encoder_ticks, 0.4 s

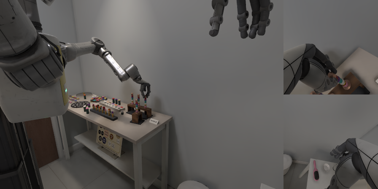R joints 26 125 -6 120 111 -59 34, 500 -454 1337, 0 0 -100, 100 0 0, 104, tips 9 -10 133, 25 112 135, 7 113 135, -11 113 131. L joints 86 70 -114 118 36 -54 107, 646 301 971, -1 1 -100, -97 -24 1, 8, tips 17 -39 134, 26 -62 135, 7 -64 135, -11 -44 65. Torso joints 783. Base. Camera 169 -697 1298, 39 88 -27, 91 -42 -2
2343,3472,1983,3415,3307,1374,2433,104,9,-10,133,25,112,135,7,113,135,-11,113,131,3030,2843,752,3391,2458,1429,3268,8,17,-39,134,26,-62,135,7,-64,135,-11,-44,65,783,0,0,2048

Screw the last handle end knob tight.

2340,3471,1986,3414,3306,1374,2433,104,9,-10,133,25,112,135,7,113,135,-11,113,131,3101,2884,615,3303,2501,1896,2794,0,17,-41,133,25,-61,134,6,-63,135,-11,-45,63,784,0,0,2048
